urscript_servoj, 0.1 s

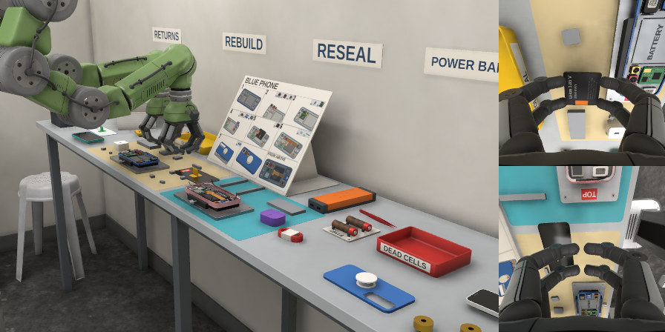R joints -12 -25 70 68 121 146 -46, 443 -120 88, 0 0 -100, -100 1 0, 5, tips 18 -11 131, 18 11 131, -18 11 130, -18 -11 131. L joints -1 -8 73 32 40 -119 38, 536 189 48, 0 0 -100, -100 5 0, 46, tips 18 31 134, 18 -30 133, -18 -30 133, -18 31 133. Torso joints 740. Base. Camera -260 -1421 485, 56 78 -28, 81 -58 0
servoj([-0.2082, -0.4411, 1.2183, 1.1783, 2.1174, 2.5550, -0.8044]) # right
rq_move(245) # right
set_thumb([0.018, -0.011, 0.131]) # right
set_index([0.018, 0.011, 0.131]) # right
set_middle([-0.018, 0.011, 0.130]) # right
set_ring([-0.018, -0.011, 0.131]) # right
servoj([-0.0194, -0.1319, 1.2669, 0.5538, 0.7014, -2.0744, 0.6719]) # left
rq_move(163) # left
set_thumb([0.018, 0.031, 0.134]) # left
set_index([0.018, -0.030, 0.133]) # left
set_middle([-0.018, -0.030, 0.133]) # left
set_ring([-0.018, 0.031, 0.133]) # left
set_torso([0.740])
set_base([0.000, 0.000, 0.0000])

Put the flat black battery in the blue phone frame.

servoj([-0.2083, -0.4424, 1.2205, 1.1784, 2.1161, 2.5564, -0.8055]) # right
set_thumb([0.018, -0.010, 0.131]) # right
servoj([-0.0761, -0.3349, 1.3863, 0.6646, 0.7266, -2.1184, 0.7710]) # left
rq_move(193) # left
set_thumb([0.018, 0.021, 0.130]) # left
set_index([0.018, -0.015, 0.128]) # left
set_middle([-0.018, -0.015, 0.127]) # left
set_ring([-0.018, 0.016, 0.127]) # left
set_base([0.000, 0.000, 0.0001])
